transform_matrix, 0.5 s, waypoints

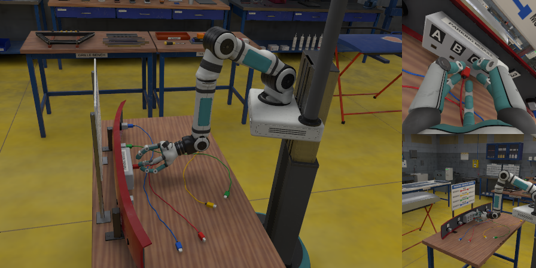R 592 283 89, 90 31 -31, 22 -93 -29, 34, tips 0 -25 147, 24 -8 147, 15 20 147, -16 21 147, -25 -8 147. Base. Camera 311 1441 910, 4 -87 -50, -99 -8 7
matrix: 0.379 0.219 0.899 0.592 -0.196 -0.931 0.309 0.283 0.904 -0.293 -0.310 0.089; gripper: 0.034; thumb: 0.000 -0.025 0.147; index: 0.024 -0.008 0.147; middle: 0.015 0.020 0.147; ring: -0.016 0.021 0.147; little: -0.025 -0.008 0.147
base: 0.000 0.000 0.000

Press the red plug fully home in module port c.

matrix: 0.380 0.219 0.899 0.592 -0.196 -0.931 0.309 0.283 0.904 -0.293 -0.311 0.083; gripper: 0.021; thumb: 0.000 -0.019 0.147; index: 0.018 -0.006 0.147; middle: 0.011 0.015 0.147; ring: -0.011 0.016 0.147; little: -0.018 -0.005 0.147
